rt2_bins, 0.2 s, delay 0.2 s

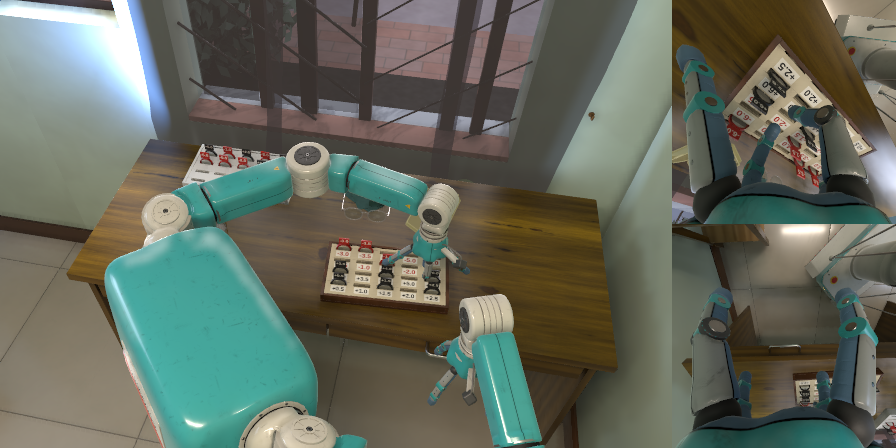R 397 -278 181, 0 0 -100, 0 100 0, 126, tips 0 -73 123, 72 0 123, 0 72 123, -72 0 123. L 544 10 99, 0 1 -100, -63 -77 0, 17, tips 0 16 123, 92 0 112, 0 -15 124, -93 0 111. Base. Camera -80 -592 1197, 35 56 -75, 85 -53 0

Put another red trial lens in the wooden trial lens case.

0 128 128 128 128 128 128 0 128 128 128 128 128 128 128 128 128 128 128 128 113 164 131 128 128 128 220 128 128 128 128 128 128 128 128 128 128 128 128 128 128 128
